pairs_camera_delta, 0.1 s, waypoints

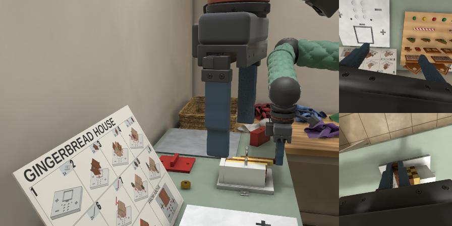R 330 141 952, 1 97 25, -26 25 -93, 12. L 73 16 356, 2 97 25, -43 24 -87, 110. Base. Camera 453, -2 -97 -25

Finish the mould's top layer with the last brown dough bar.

R: position x=-18 y=-1 z=+5 rotation rx=+0.1 ry=+0.1 rz=-0.3 grip=-1 | L: position x=+0 y=+0 z=+0 rotation rx=+0.0 ry=+0.0 rz=+0.1 | base forward=+0 left=+0 turn_left=+0.0
